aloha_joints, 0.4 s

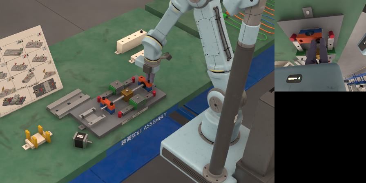R joints 5 22 11 133 -16 29 -92, 421 26 79, 0 0 -100, -99 -13 -1, 10. Torso joints 526. Base. Camera -554 1141 1217, 53 -56 -63, -70 -71 4
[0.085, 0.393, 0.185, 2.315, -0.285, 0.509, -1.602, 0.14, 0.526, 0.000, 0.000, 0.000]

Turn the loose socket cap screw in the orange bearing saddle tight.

[-0.161, 0.398, -0.090, 2.305, -0.042, 0.510, -0.887, 0.01, 0.525, 0.000, 0.000, 0.000]
